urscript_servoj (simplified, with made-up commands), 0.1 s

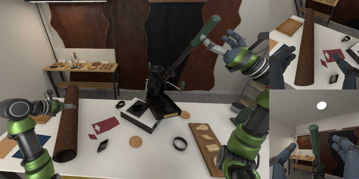R joints 37 52 126 95 -72 71, 555 -320 1575, 87 24 43, 25 -97 2, 98, tips 0 -58 145, 12 57 147, -12 57 147. L joints 25 36 124 51 -110 103, 623 364 1209, 70 19 -69, 26 -97 0, 100, tips 0 59 145, 12 -58 146, -12 -58 146. Torso joints 597. Base. Camera 124 -5 1626, 85 -5 -52, -6 -100 0
right: servoj([0.6435, 0.9161, 2.2005, 1.6618, -1.2518, 1.2315])
right: rq_move(57)
right: set_thumb([0.000, -0.058, 0.145])
right: set_index([0.012, 0.057, 0.147])
right: set_middle([-0.012, 0.057, 0.147])
left: servoj([0.4356, 0.6222, 2.1663, 0.8892, -1.9244, 1.7994])
left: rq_move(54)
left: set_thumb([0.000, 0.059, 0.145])
left: set_index([0.012, -0.058, 0.146])
left: set_middle([-0.012, -0.058, 0.146])
set_torso([0.597])
set_base([0.000, 0.000, 0.0000])

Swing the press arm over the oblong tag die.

right: servoj([0.6094, 0.9411, 2.1583, 1.6335, -1.2522, 1.2133])
right: rq_move(92)
right: set_thumb([0.000, -0.047, 0.145])
right: set_index([0.012, 0.047, 0.147])
right: set_middle([-0.012, 0.047, 0.147])
left: servoj([0.4357, 0.6222, 2.1648, 0.8888, -1.9236, 1.7984])
left: rq_move(52)
left: set_thumb([0.000, 0.060, 0.145])
set_base([0.000, 0.000, 0.0001])
